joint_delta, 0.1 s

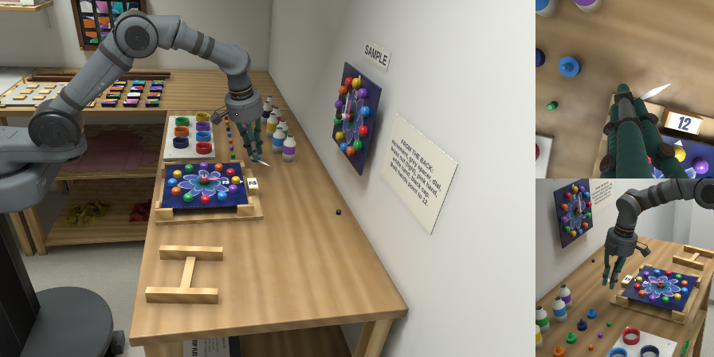R joints 2 -11 37 76 -10 60 -68, 713 97 69, 24 12 -96, 83 -54 14, 18. Torso joints 643. Camera 551 -884 591, 18 83 -52, 98 -17 6

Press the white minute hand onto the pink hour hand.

R547472453563535505362491
